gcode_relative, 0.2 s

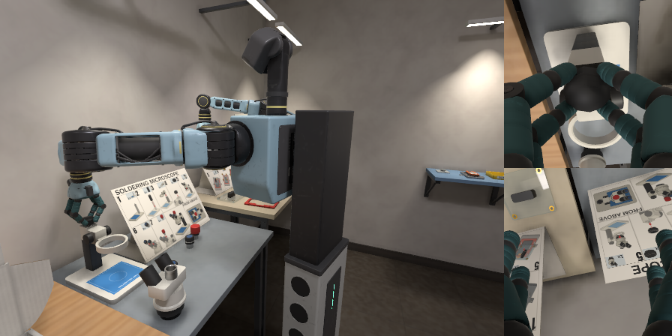R 564 -160 376, 0 0 -100, 0 100 0, 112, tips 19 -66 131, 19 66 131, -19 66 131, -19 -66 131. L 549 380 197, 1 0 -100, 11 -99 1, 16, tips 19 15 130, 19 -17 130, -19 -17 130, -19 15 130. Base. Camera -373 651 559, 61 -76 -22, -78 -63 1

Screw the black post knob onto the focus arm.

T2 G91 G1 X-0.4 Y0.1 Z0.0 A0.5 B0.1 C-23.2 S0.7
T2 M100 (index) 1.0 0.1 0.0
